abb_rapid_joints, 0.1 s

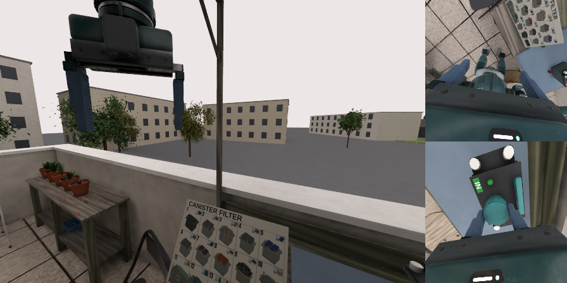R joints 83 106 -71 63 -94 102 -86, 186 -748 261, 0 0 -100, 68 -73 0, 51. L joints 165 -3 -134 56 -10 111 -138, 351 20 607, 0 0 -100, 0 -100 0, 110. Torso joints 479. Base. Camera 118 -27 607, 95 -29 -14, -29 -96 0
T_ROB_R: MoveAbsJ [82.8,105.9,-70.7,62.7,-93.8,101.7,-86.2], vmax, fine, tool0;
T_ROB_R: g_MoveTo 50.7;
T_ROB_L: MoveAbsJ [164.6,-2.9,-134.3,55.6,-9.6,111.1,-138.5], vmax, fine, tool0;
T_ROB_L: g_MoveTo 110.0;
Set_torso [478.6];
Set_base [0.0,0.0,0.0];

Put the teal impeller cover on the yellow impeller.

T_ROB_R: MoveAbsJ [82.5,106.2,-71.5,62.5,-93.3,100.9,-88.7], vmax, fine, tool0;
T_ROB_R: g_MoveTo 40.7;
Set_base [-0.1,-0.1,0.0];
